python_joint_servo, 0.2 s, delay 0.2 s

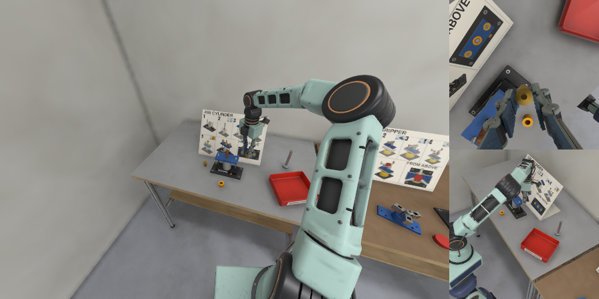R joints 29 46 52 86 -38 67 -101, 579 40 190, -1 0 -100, -76 -65 1, 25. Torso joints 423. Base. Camera 4 138 716, 75 3 -67, 4 -100 0
arm.servo_j([0.499, 0.801, 0.905, 1.502, -0.662, 1.172, -1.757])
arm.gripper.move(0.025)
torso.move(0.423)
base.move(0.000, 0.000, 0.000)

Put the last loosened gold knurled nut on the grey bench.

arm.servo_j([0.442, 0.792, 0.682, 1.588, -0.581, 0.983, -1.103])
arm.gripper.move(0.021)
